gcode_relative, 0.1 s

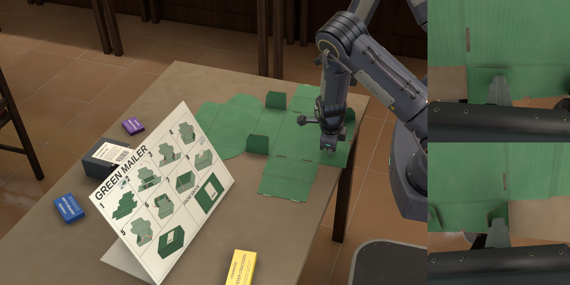R 353 -264 69, 0 14 -99, 0 -99 -14, 0. L 353 -75 22, 0 -26 -97, 0 -97 26, 0. Base. Camera 229 1168 1093, 30 -71 -64, -94 -32 -8

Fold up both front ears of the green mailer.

T1 G91 G1 X0.0 Y9.0 Z-10.3 A1.7 B0.1 C0.0 S0.0
